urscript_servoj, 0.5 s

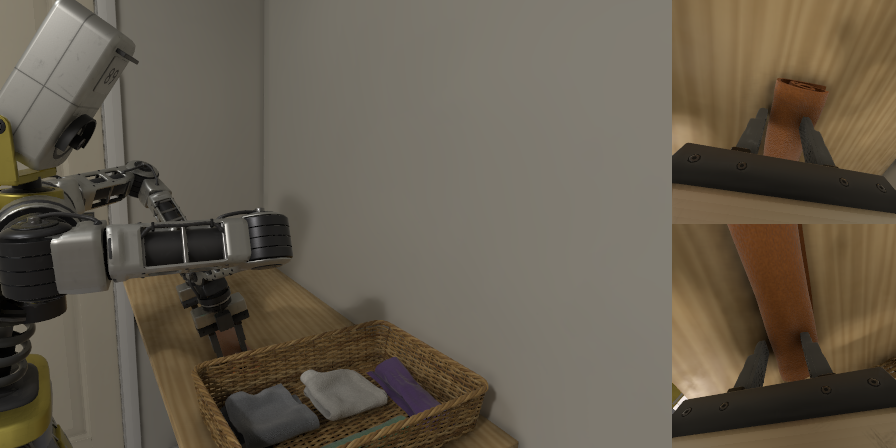R joints 93 13 -115 109 -111 70 18, 387 -14 36, 25 -2 -97, 96 -9 25, 42. L joints 100 40 -125 121 65 -59 -6, 398 150 36, 25 -3 -97, 96 -9 25, 42. Torso joints 446. Base. Camera 53 -903 532, 55 81 -21, 83 -55 4
servoj([1.6198, 0.2282, -2.0068, 1.9023, -1.9357, 1.2187, 0.3120]) # right
rq_move(157) # right
servoj([1.7406, 0.6985, -2.1868, 2.1106, 1.1289, -1.0222, -0.1086]) # left
rq_move(157) # left
set_torso([0.446])
set_base([0.000, 0.000, 0.0000])

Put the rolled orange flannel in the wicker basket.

servoj([1.6005, 0.2239, -2.0203, 1.8893, -1.9580, 1.2070, 0.3161]) # right
servoj([1.6944, 0.7038, -2.1686, 2.0961, 1.0967, -1.0285, -0.1097]) # left
set_torso([0.445])
set_base([0.000, 0.000, 0.0002])
